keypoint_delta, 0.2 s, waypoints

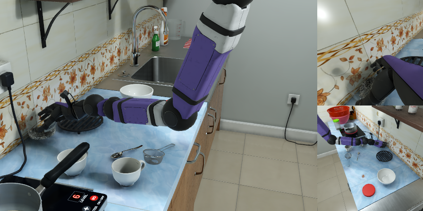R -409 571 1134, -82 53 -22, -28 -2 96, 93, tips 15 -9 122, 21 101 120, 4 96 123, -13 95 120, -28 94 102. Base. Camera 645, 1 40 91, 100 -2 0

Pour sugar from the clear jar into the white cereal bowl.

R506464491517530522513516488t500525502i500487503m500489500r500495501l500500500
